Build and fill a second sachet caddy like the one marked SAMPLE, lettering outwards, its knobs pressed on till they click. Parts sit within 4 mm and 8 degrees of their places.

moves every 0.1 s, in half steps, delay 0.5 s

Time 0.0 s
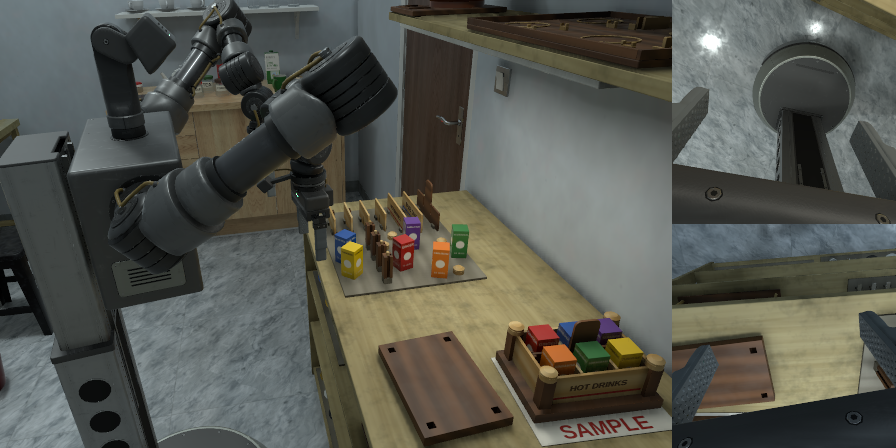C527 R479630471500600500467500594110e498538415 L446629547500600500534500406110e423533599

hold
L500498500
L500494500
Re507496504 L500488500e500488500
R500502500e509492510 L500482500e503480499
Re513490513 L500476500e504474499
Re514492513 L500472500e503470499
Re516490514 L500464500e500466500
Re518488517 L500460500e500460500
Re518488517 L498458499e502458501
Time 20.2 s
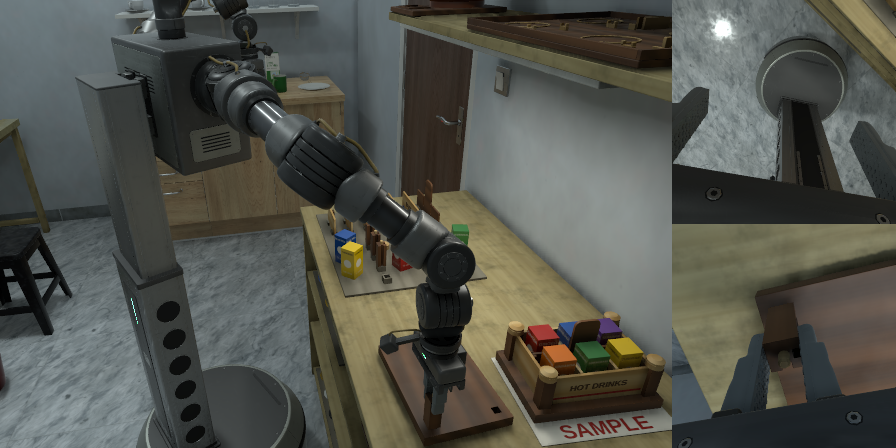C527 R534677408500600500475500597023e487568421 L427594635500600500561500421110e389498677

hold
hold
hold
R500502500500500500510
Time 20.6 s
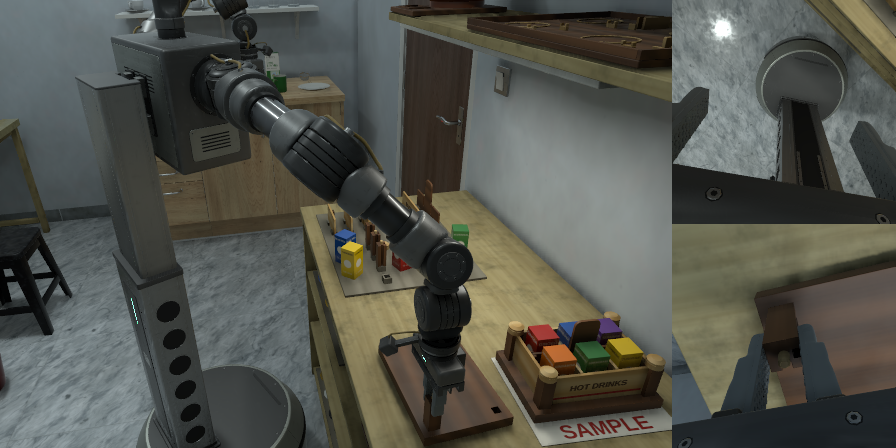C527 R534678408500600500475500597023e489566423 L427594635500600500561500421110e389497677

hold
hold
hold
R499492502
R499478502
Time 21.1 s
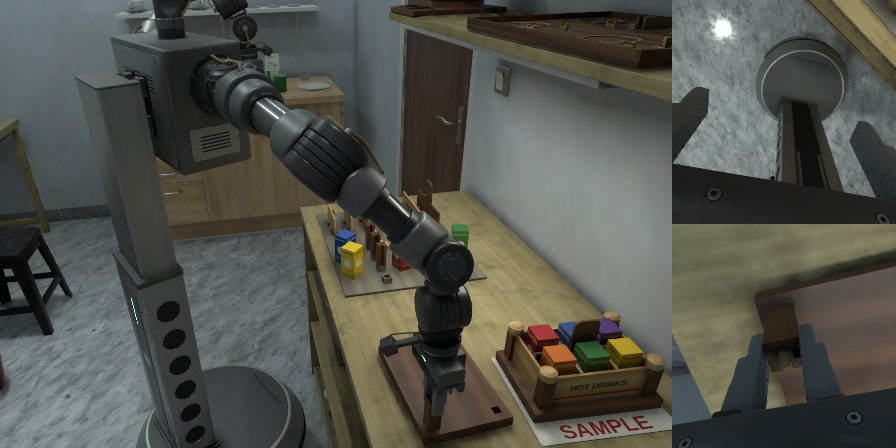C527 R534678408500600500475500597023e490566423 L427594635500600500561500421110e389498677

R497458501
R498438499
R499426502
R499422504500496500500
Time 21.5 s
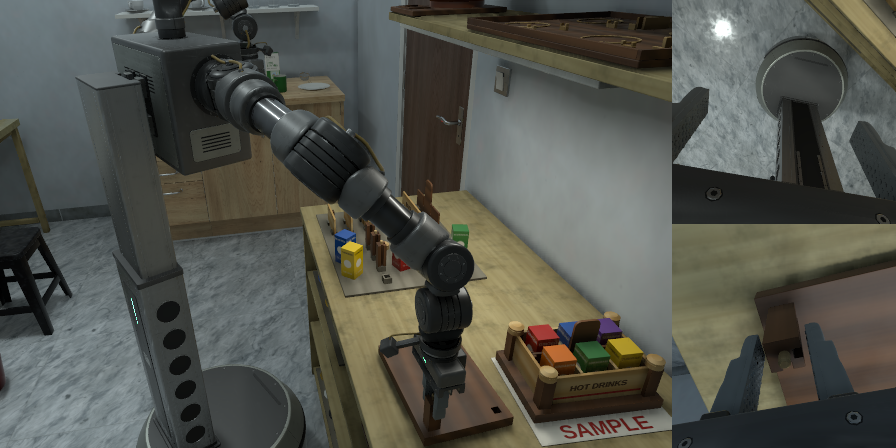C527 R534679407500600500475500597033e490567423 L428594634500600500561500421110e389497677

R497434520500486500504
R498458544500472500500
R496484575500454500500
R492498597499440502500e498498499
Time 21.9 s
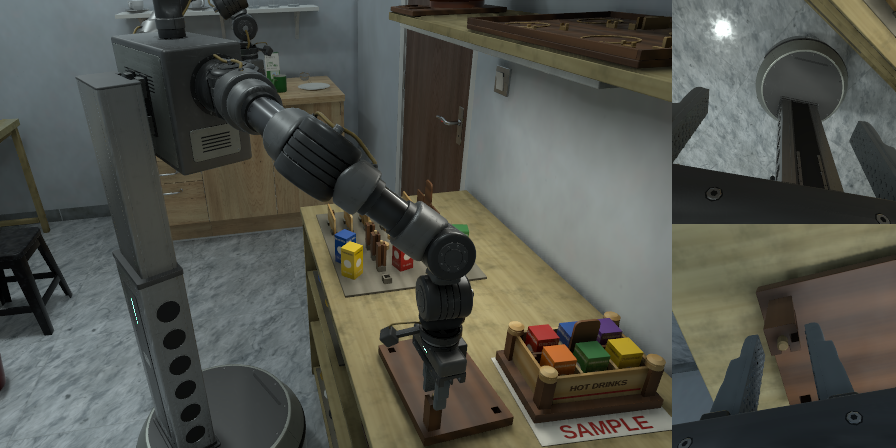C527 R534671408500600500475500597033e485564420 L428594635500600500561500421110e389497677

R492502611499430502500e505502504
R493502620500424500500
R492502622500424500500
R490504621502424501500
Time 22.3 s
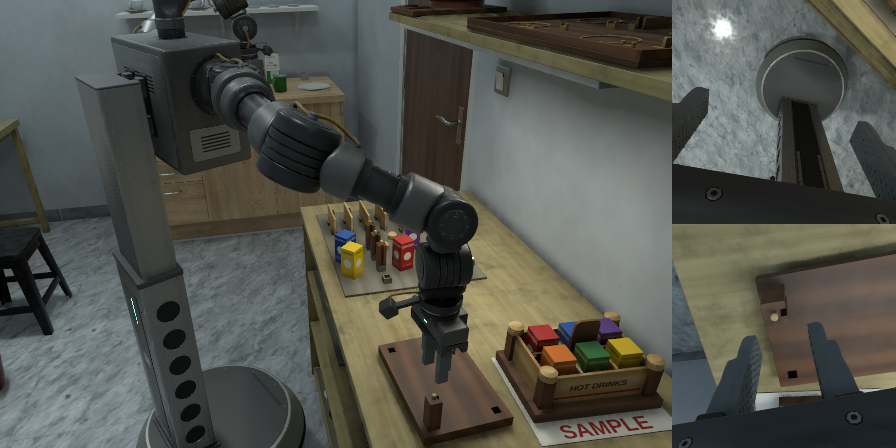C527 R533659411501600500467500594037e480560417 L427594635500600500561500421110e389497677

R492504622502424501500
R490504621502424501500
R490502621500424500500
R490502621500424500500
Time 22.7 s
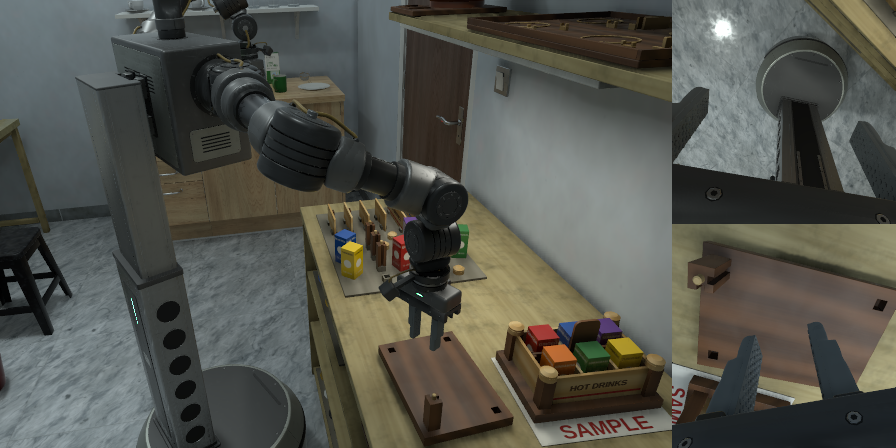C527 R532659431500600500430500571037e481560418 L428594635500600500561500421110e389497677

R491502619500424500500
R492504622502424501500
R491504619502424501500
R492504622500424500500
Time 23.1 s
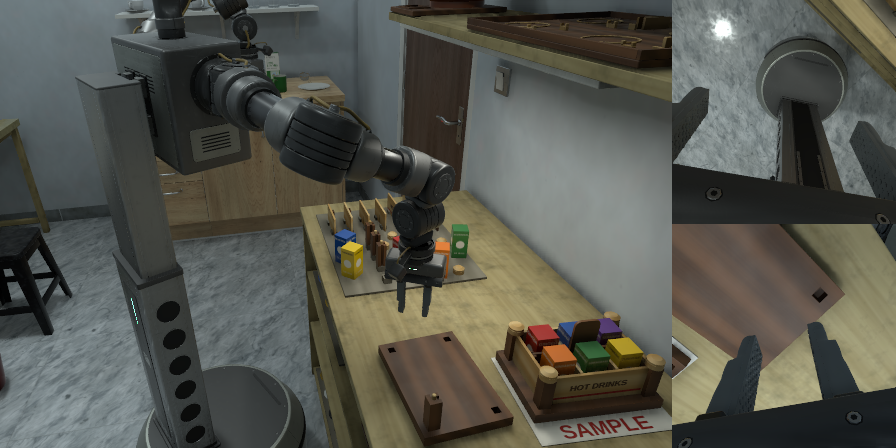C527 R530660455500600500404500528037e489559422 L427594635500600500561500421110e389497677

R491502619500424500500e583512590
R491502619500424500500e582506600
R493502620500424500500
R491502619500424500500
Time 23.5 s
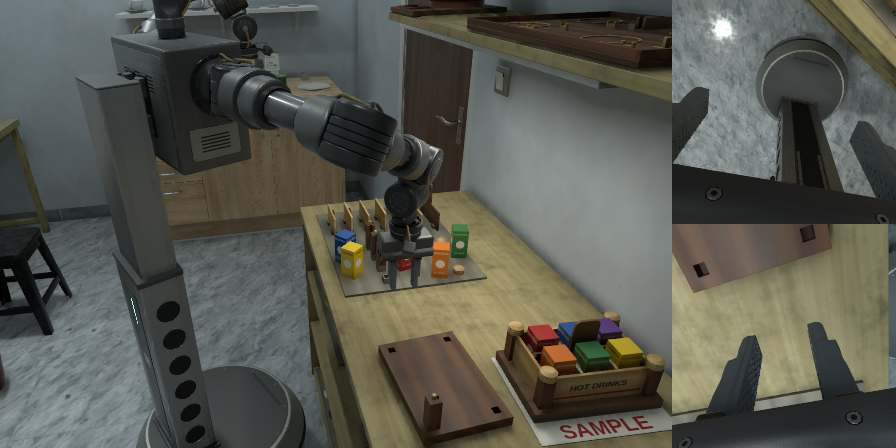C527 R528660478500600500403500476037e503561432 L427594635500600500561500421110e389497677

R490504621500426500500
R490504621500426500500
R491502619500426500500
R493502614502428501500
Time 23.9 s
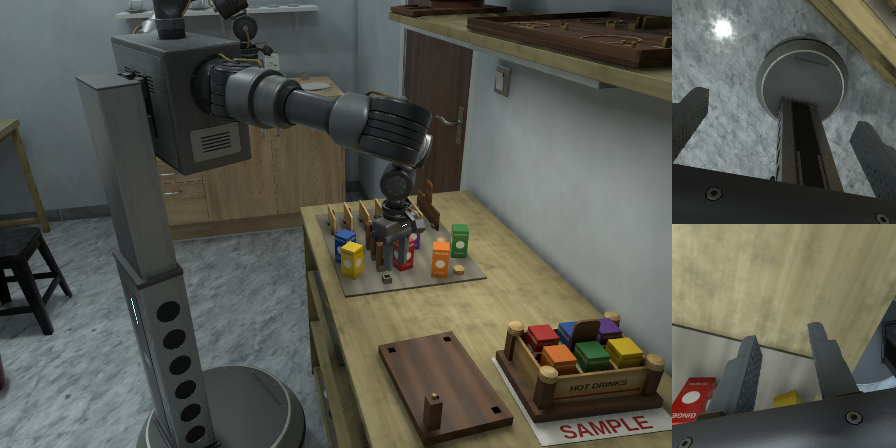C527 R526661502500600500428500431037e519563449 L428594634500600500561500421110e389498677

R492508597502438501500
R494518574500452500500e514510583
R495526547500470500500e508510558
R499528523500486500500
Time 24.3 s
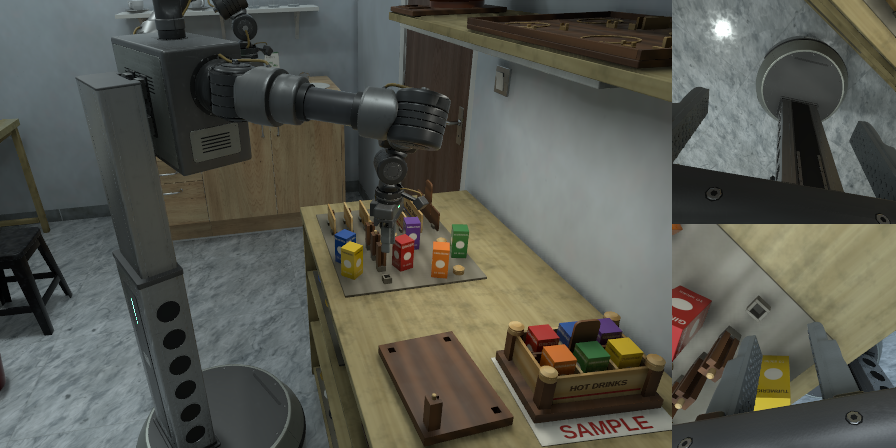C527 R524662525500600500470500405037e532565472 L428594635500600500561500421110e389498677

R500522506
hold
hold
hold
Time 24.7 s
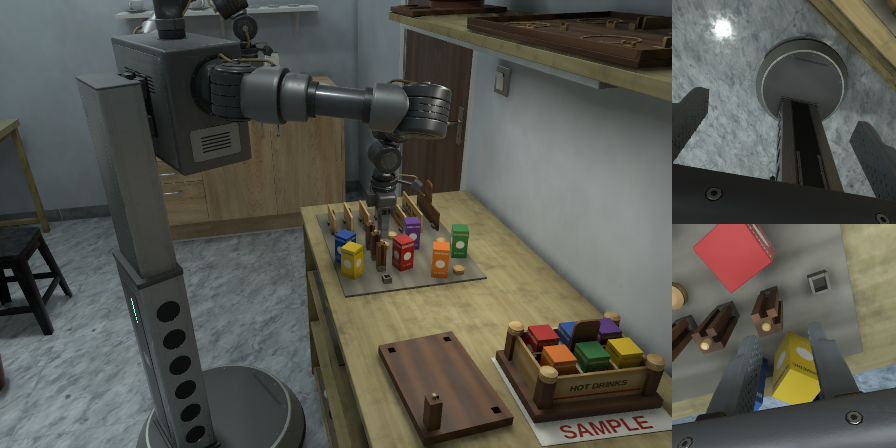C527 R522663544500600500513500401037e537567492 L427594635500600500561500421110e389498677

R498500499
hold
hold
R501516498
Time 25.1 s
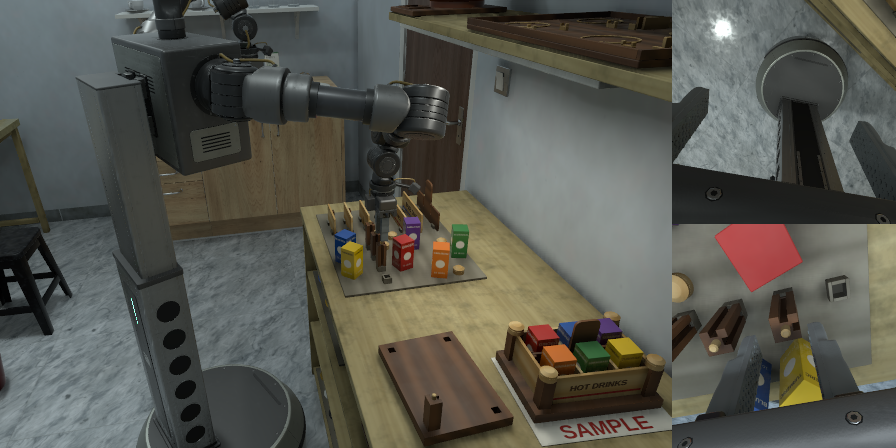C527 R522668547500600500519500402037e537569497 L428594635500600500561500421110e389498677

R501532498
R499548497
R501550498
R501544498
R500530500503500499463
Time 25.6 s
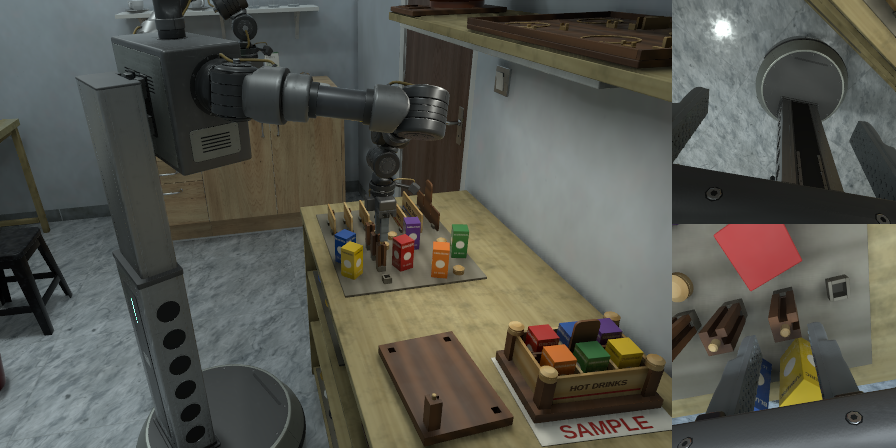C527 R522668547500600500519500402037e537569496 L427594635500600500561500421110e389498677

R500516500
R498506499500500500500
hold
R500498500
